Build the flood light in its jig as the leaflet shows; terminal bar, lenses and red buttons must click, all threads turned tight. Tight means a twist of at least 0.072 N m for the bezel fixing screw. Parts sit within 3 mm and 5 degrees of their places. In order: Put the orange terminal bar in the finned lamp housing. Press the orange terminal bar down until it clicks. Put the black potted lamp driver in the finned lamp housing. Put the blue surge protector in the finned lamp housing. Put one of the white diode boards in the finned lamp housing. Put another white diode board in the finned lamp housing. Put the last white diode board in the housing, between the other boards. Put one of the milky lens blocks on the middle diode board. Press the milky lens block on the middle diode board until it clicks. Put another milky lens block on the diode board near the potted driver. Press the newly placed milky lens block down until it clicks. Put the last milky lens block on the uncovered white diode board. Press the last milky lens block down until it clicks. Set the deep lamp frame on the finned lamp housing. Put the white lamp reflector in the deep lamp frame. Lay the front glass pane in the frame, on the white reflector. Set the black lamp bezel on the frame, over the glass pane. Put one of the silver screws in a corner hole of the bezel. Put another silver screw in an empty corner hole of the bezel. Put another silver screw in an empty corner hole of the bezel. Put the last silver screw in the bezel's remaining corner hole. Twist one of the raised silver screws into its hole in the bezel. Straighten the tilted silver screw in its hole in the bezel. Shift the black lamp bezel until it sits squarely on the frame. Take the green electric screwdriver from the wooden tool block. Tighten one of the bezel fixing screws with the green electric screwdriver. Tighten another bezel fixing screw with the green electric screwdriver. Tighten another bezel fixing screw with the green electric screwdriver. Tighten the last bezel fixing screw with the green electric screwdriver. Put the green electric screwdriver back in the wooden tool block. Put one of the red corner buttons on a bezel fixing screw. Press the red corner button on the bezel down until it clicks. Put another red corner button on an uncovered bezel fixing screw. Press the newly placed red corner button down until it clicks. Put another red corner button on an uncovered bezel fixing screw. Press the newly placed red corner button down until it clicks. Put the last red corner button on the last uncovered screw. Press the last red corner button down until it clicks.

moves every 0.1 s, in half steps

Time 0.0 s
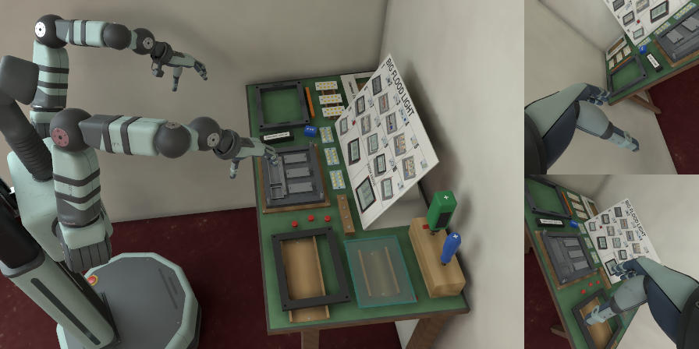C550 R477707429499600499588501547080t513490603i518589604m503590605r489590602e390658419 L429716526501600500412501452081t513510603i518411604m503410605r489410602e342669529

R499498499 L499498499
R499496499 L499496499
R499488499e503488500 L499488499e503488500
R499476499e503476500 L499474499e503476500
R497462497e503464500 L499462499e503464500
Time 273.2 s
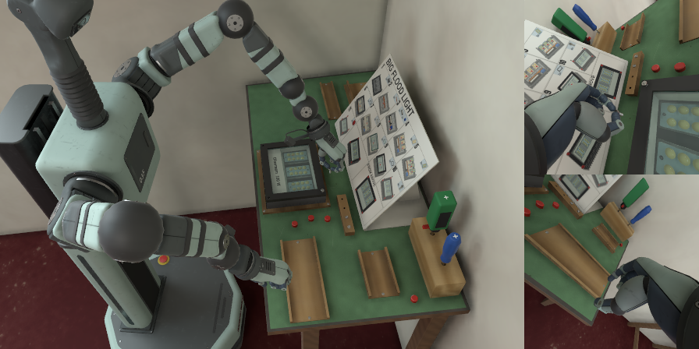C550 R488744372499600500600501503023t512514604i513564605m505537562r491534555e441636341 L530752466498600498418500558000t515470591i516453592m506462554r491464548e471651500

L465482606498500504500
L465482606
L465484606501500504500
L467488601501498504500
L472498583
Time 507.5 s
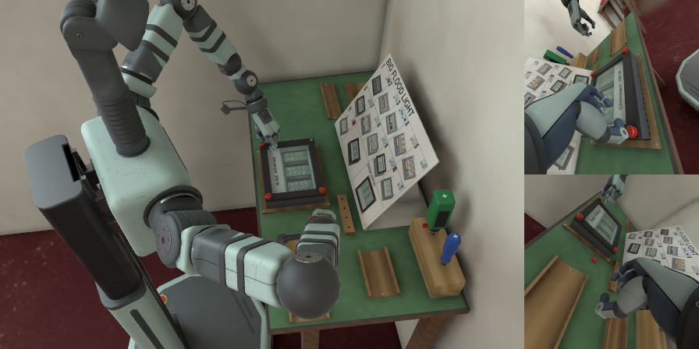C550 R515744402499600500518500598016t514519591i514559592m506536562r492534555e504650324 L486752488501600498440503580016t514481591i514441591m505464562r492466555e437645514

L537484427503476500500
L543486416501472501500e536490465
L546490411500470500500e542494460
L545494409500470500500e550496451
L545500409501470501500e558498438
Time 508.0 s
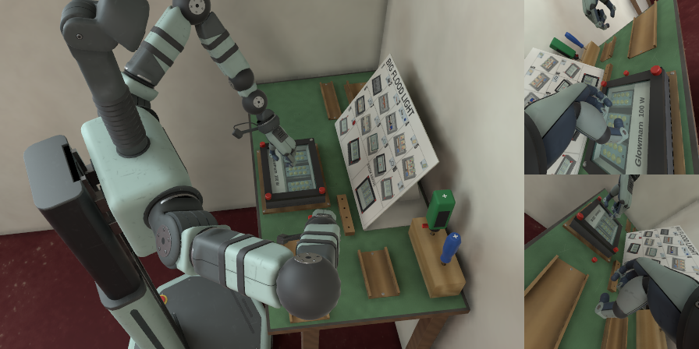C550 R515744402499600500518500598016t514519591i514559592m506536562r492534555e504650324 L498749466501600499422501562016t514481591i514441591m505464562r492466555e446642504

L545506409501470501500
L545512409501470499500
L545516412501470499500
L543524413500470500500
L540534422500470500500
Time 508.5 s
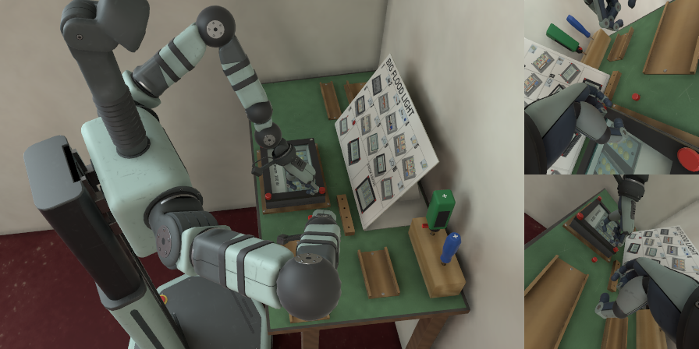C550 R515744402499600500518500598016t514519591i514559592m506536562r492534555e504650324 L510754443500600500408500540016t514481591i514441591m505464562r492466555e462645483

L534546433500472500500
L523548450499478499500e538556453
L510544472499488499500e527558492
L503534492e516548509
L499522501e509530508
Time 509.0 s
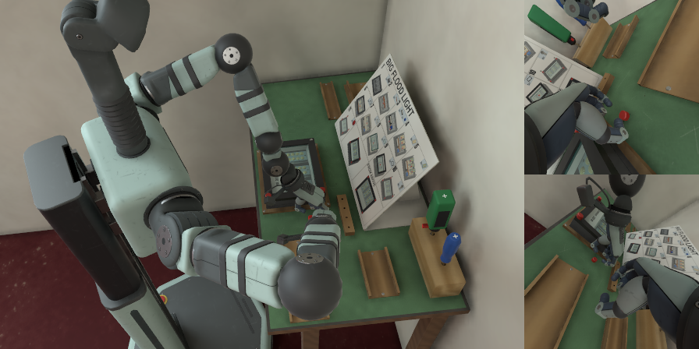C550 R515744402499600500518500598016t514519591i514559592m506536562r492534555e504650324 L515765434500600499404500527016t514481591i514441591m505464562r492466555e470657474

L497512503e504516502
L497504500e503508500
hold
hold
hold
hold
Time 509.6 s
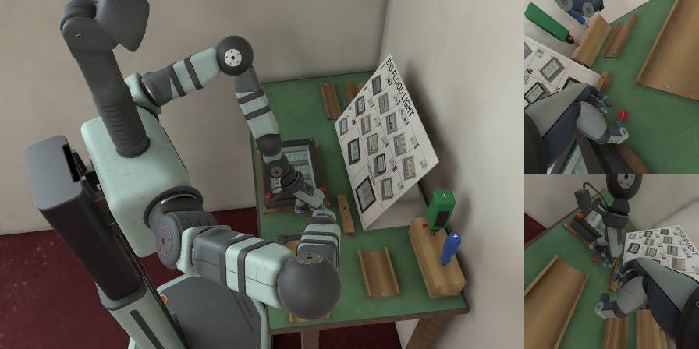C550 R515744402499600500518500598016t514519591i514559592m506536562r492534555e504650324 L515766434500600500404500527016t514481591i514441591m505464562r492466555e471659474

hold
hold
hold
L497498503
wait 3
L499508501500498497500
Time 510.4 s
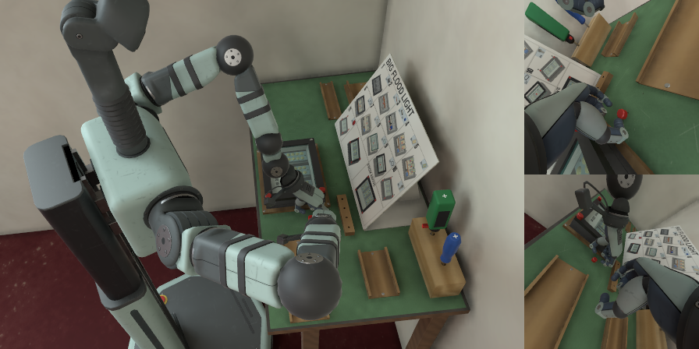C550 R515744402499600500518500598016t514519591i514559592m506536562r492534555e504650324 L515766434501600500404501527016t514481591i514441591m505464562r492466555e471659475

L499516501
L499520501
L500516500
L499514501
L497510500
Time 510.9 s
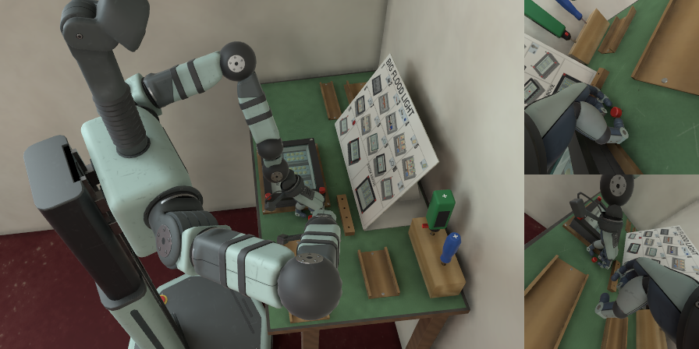C550 R515744402499600500518500598016t514519591i514559592m506536562r492534555e504650324 L515771434501600500404501527016t514481591i514441591m505464562r492466555e472663474

L499506501
L497504500
hold
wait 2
Lt500498500i500503500
L499498501t500496499i500505500
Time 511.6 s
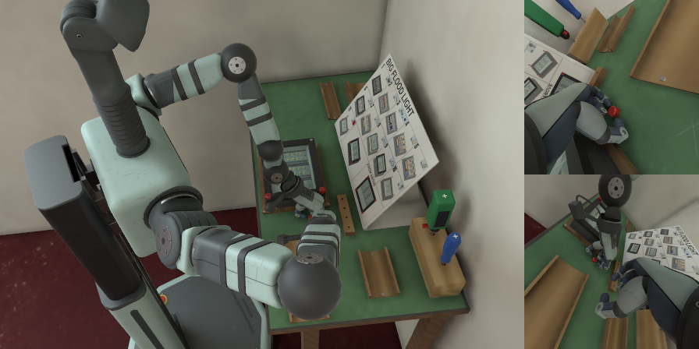C550 R515744402499600500518500598016t514519591i514559592m506536562r492534555e504650324 L515771434501600500404501527016t514481591i514441591m505464562r492466555e472664474

Lt500496500
Lt500497500i500505500
Lt500498500i500505500
Lt500498500i500505500
Lt500497500i500505500
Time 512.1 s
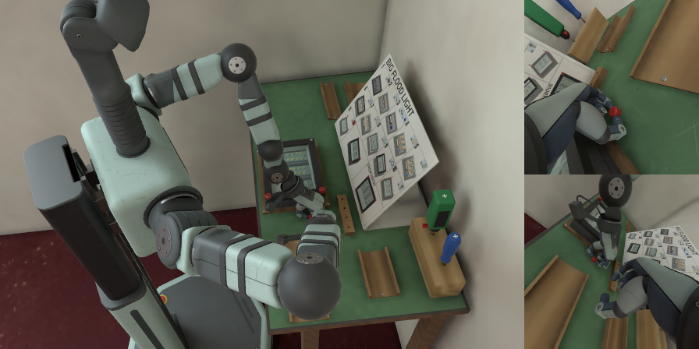C550 R515744402499600500518500598016t514519591i514559592m506536562r492534555e504650324 L515771434501600500404501527007t514476591i515449592m505464562r492466555e472664474

Lt500501500i500501500
Lt500498498i500503498m500500498r500500499
Lm500500497r500500498
Lt501496498i501504498
Lt501497499m500500497r500500498
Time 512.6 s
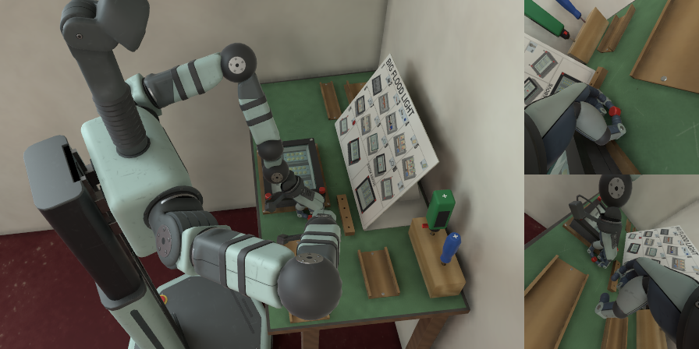C550 R515744402499600500518500598016t514519591i514559592m506536562r492534555e504650324 L515771434501600500404501527006t514475590i515450591m505463560r492466553e472664474

Lr500500498
Lt500499500i500503499m500500497r500500498
Lr500499498
L497498500m500500499
L497494500
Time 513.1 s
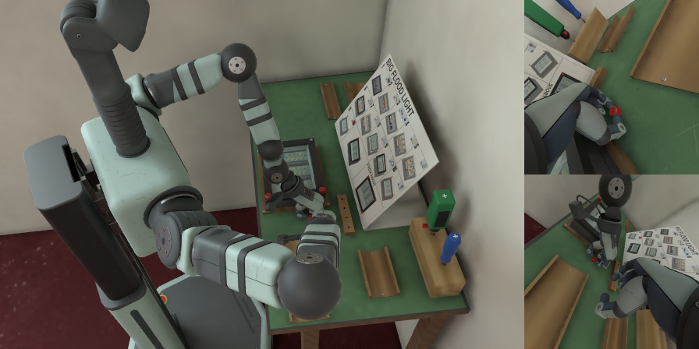C550 R515744402499600500518500598016t514519591i514559592m506536562r492534555e504650324 L515771434501600500404501527006t515475590i515450592m505463557r492466551e472664474

L497482500
L497466503
L497446505
L497426508500504500500
L500418524500508500500
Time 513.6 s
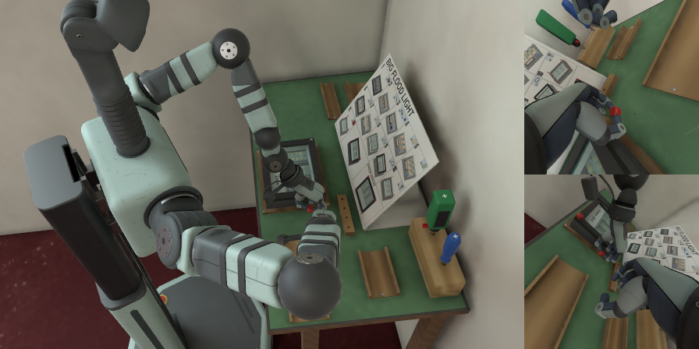C550 R515744402499600500518500598016t514519591i514559592m506536562r492534555e504650324 L515759435502600500404502528006t515475590i515450592m505463557r492465550e469655475

L501420550500512500500
L501440574500514500500
L503466591500514500500
L505492599500514503500e466506576
L508502602500514500500
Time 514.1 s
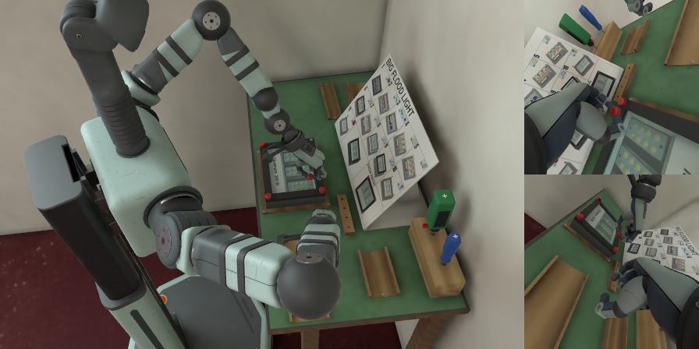C550 R515744402499600500518500598016t514519591i514559592m506536562r492534555e504650324 L516748453501600500408501539006t515475590i515450592m505463557r492465550e459645491

L505506602500514500500
L504508601500514500500
L505508602500514500500
L505508602500514500500
L504508601500514500500
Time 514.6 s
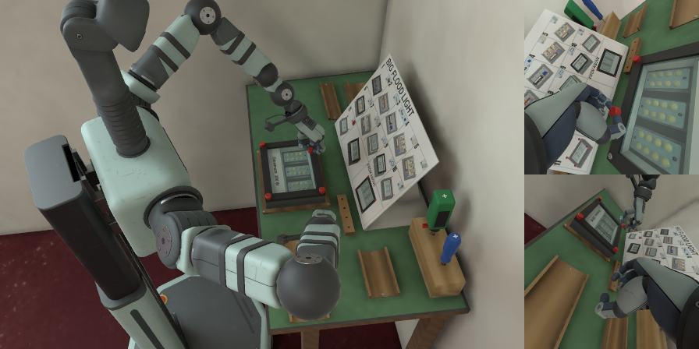C550 R515744402499600500518500598016t514519591i514559592m506536562r492534555e504650324 L518750480501600500413501550006t515475590i515450592m505463557r492465550e451650505

L504508595500514500500
L504508580501512499500
L502510560501508499500
L499510535500504500500
L499510514
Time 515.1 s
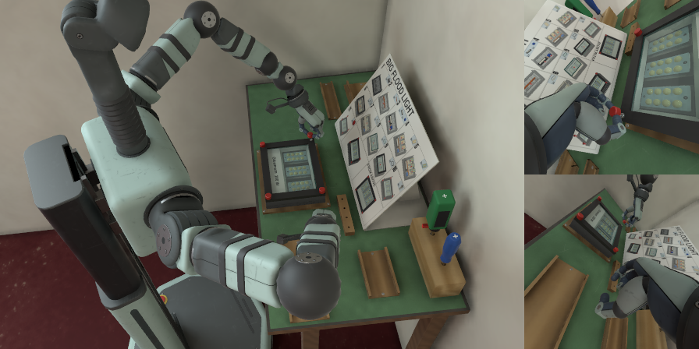C550 R515744402499600500518500598016t514519591i514559592m506536562r492534555e504650324 L519753499501600500418501558006t515475590i515450592m505463557r492465550e449657511

L500508503
hold
hold
hold
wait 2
L500506500499500496500
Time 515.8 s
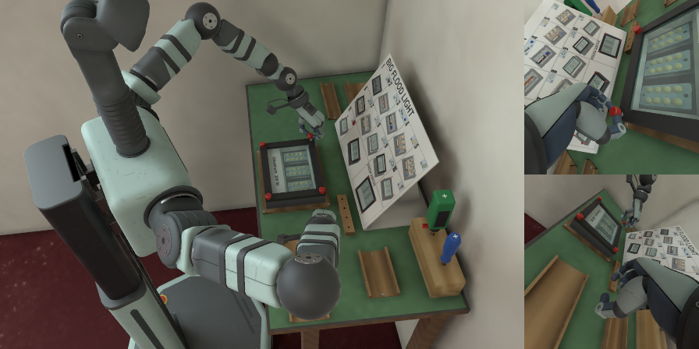C550 R515744402499600500518500598016t514519591i514559592m506536562r492534555e504650324 L519754499501600500418501558006t515475590i515450592m505463557r492465550e450658511

L503512500499502493500
L501512501
L500506500
L497502500
hold
hold
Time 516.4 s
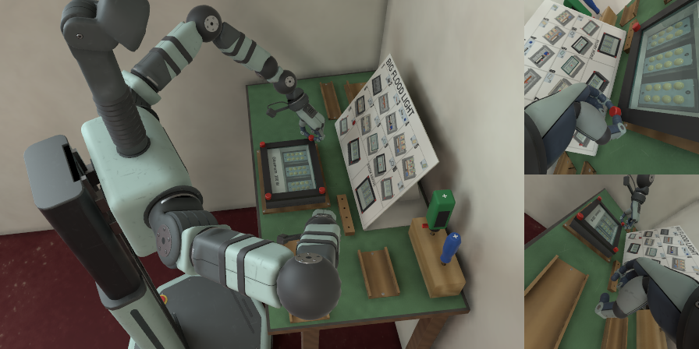C550 R515744402499600500518500598016t514519591i514559592m506536562r492534555e504650324 L520757499504600500419503558006t515475590i515450592m505463557r492465550e450660512

hold
hold
L499502501499500499500
L499504501497498500500
L499504501
L497504500
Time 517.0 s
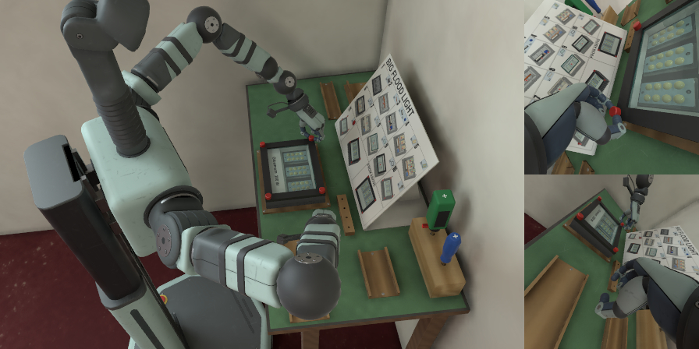C550 R515744402499600500518500598016t514519591i514559592m506536562r492534555e504650324 L520758499504600498418504558006t515475590i515450592m505463557r492465550e450661512

L497504500
L497504500
hold
hold
L497500500
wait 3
Lt499499500i500502499
Li500501500
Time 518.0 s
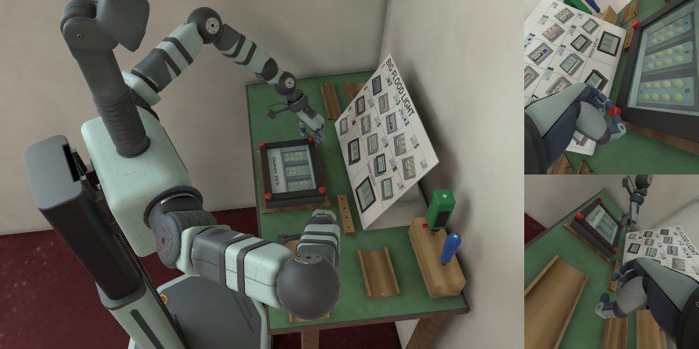C550 R515744402499600500518500598016t514519591i514559592m506536562r492534555e504650324 L520758499504600498418504558006t515475590i515450592m505463557r492465550e450662512

L497498500t500501500i500499500
hold
Lt501501500i500499500
Lt500502500i500499500
Lt500504500i500497500
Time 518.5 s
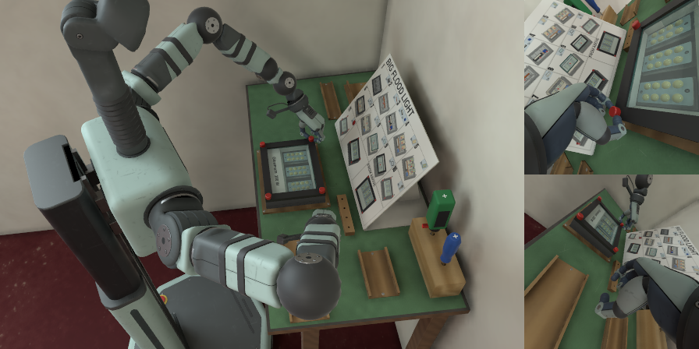C550 R515744402499600500518500598016t514519591i514559592m506536562r492534555e504650324 L520758499504600498418504558008t515476590i515448592m505463557r492465550e450662512

Lt499506500i499493499m500500502r500500502
Lt499504500m500500504r500501503
Lt499501500i499496500m500500504r500501504
Lt500499500m500500503
Lm500500502r500500502
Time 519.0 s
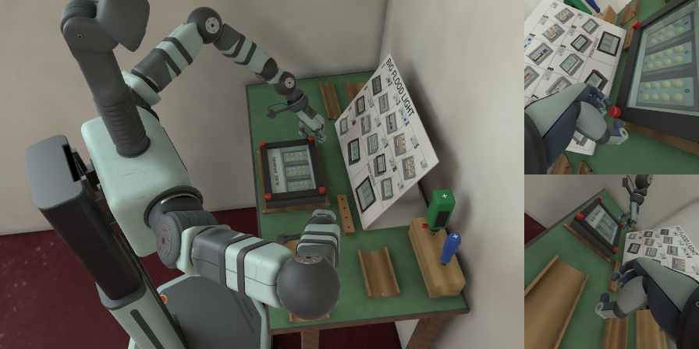C550 R515744402499600500518500598016t514519591i514559592m506536562r492534555e504650324 L520758499504600498418504558016t514481590i514441592m505464561r492466554e450662512

L499496499
L499490499m500500501
L497486500
L497482500
L499482499
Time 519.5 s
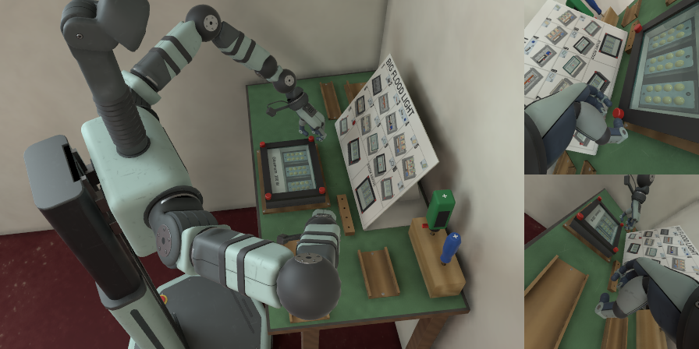C550 R515744402499600500518500598016t514519591i514559592m506536562r492534555e504650324 L520755499504600498418504558016t514480590i514441592m505464562r492466555e449660512

L505486493
L511494488
L515498484
L514500485
L506502489
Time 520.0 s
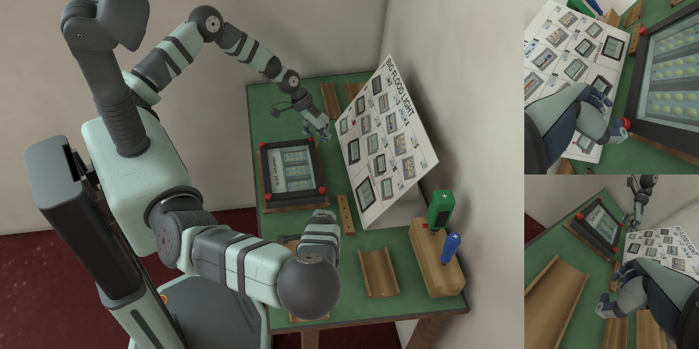C550 R515744402499600500518500598016t514519591i514559592m506536562r492534555e504650324 L523755496504600498418504558016t514480590i514441592m505464562r492466555e451659510

L500504497
L497508500
L496512501
L496512501
L496516501
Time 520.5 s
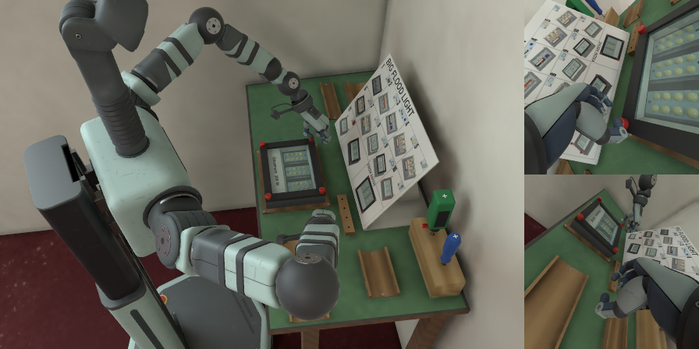C550 R515744402500600500518500598016t514519591i514559592m506536562r492534555e504650324 L523756496504600499418504558015t514480589i514441592m505464562r492466555e452661510

L497520500
L496524501t500501502
L496528501t500502503
L494530500
L496530498
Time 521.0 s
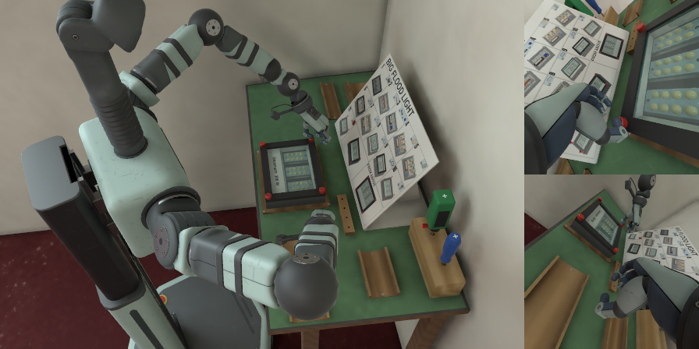C550 R514744402500600500518500598016t514519591i514559592m506536562r492534555e504650324 L523757496504600499418504557014t514479587i514441592m505464562r492466555e452662510

hold
Lt500503505
Lt500504506
L496526498t500507507i500498500
L499512499t499512507i499494500
L499498499t499517506i499491500
L496492501t499517504
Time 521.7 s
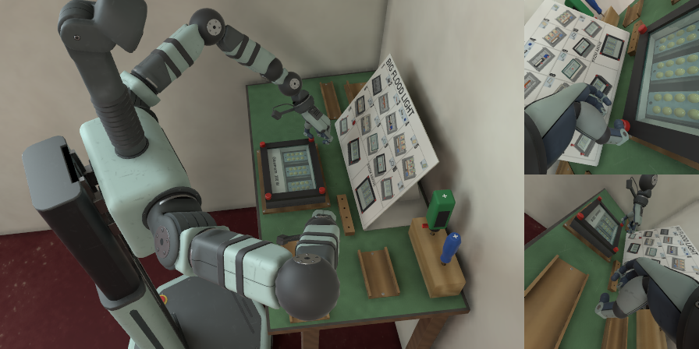C550 R515744402500600500518500598016t514519591i514559592m506536562r492534555e504650324 L524756495504600499418504558020t514483590i513437592m505464562r492466555e453661509

L491490502t498515502
L490490504t499510500
L494488500t499500499
L497488500t500493498
L496490498t501492498
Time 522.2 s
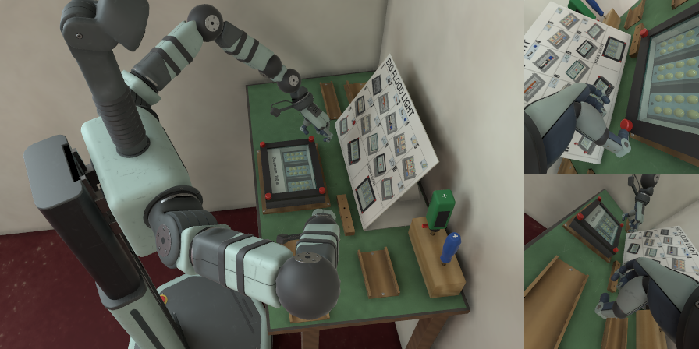C550 R515744402500600500518500598016t514519591i514559592m506536562r492534555e504650324 L523753496504600499418504558035t512495592i513432592m505464562r492466555e451658509

L487482498
L475468498e477474510
L460454498
L448448495501500499500
L444446494
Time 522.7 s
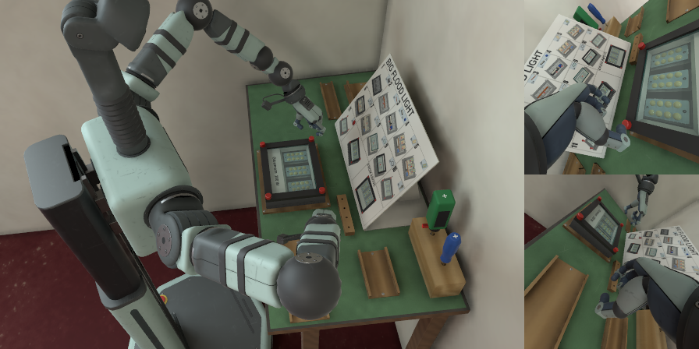C550 R515744402499600500518500598016t514519591i514559592m506536562r492534555e504650324 L516745495504600499418504558030t513490591i513432592m505464562r492466555e444649511

L445448495
L452458497
L462470499
L479484500
L492494499
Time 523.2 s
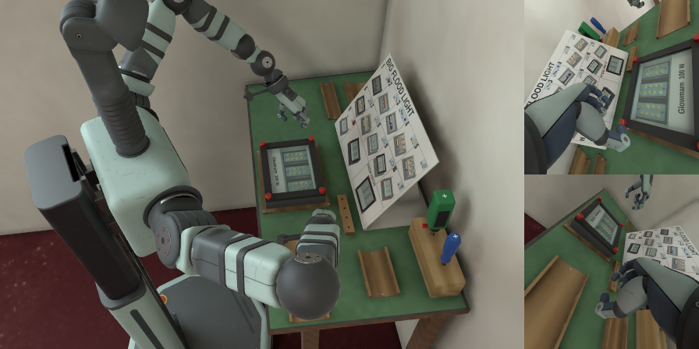C550 R515744402499600500518500598016t514519591i514559592m506536562r492534555e504650324 L506735494505600499418504558030t513490591i513432592m505464562r492466555e434640512

hold
hold
hold
hold
hold
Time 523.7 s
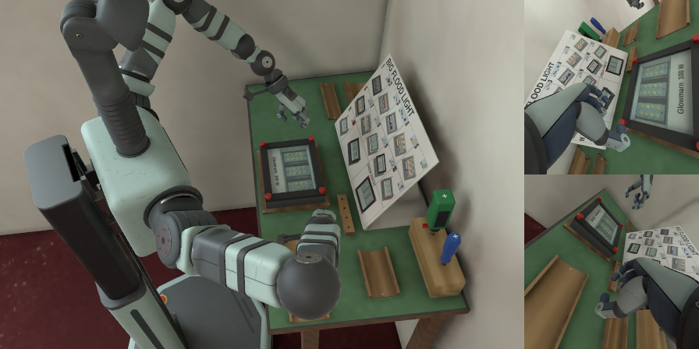C550 R515744402499600500518500598016t514519591i514559592m506536562r492534555e504650324 L506735494504600499418504558030t513490591i513432592m505464562r492466555e434640512

hold
hold
hold
hold
hold
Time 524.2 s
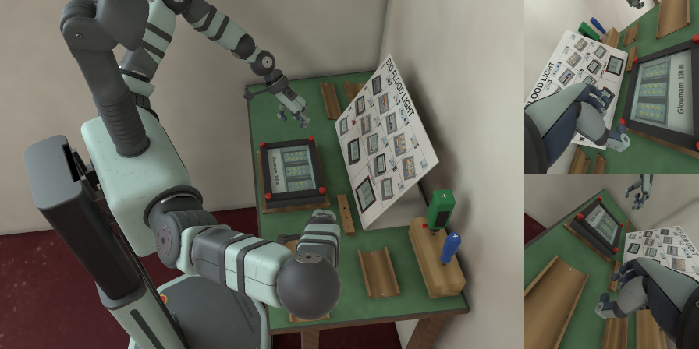C550 R515744402499600500518500598016t514519591i514559592m506536562r492534555e504650324 L506735494504600499418504558030t513490591i513432592m505464562r492466555e434640512

done
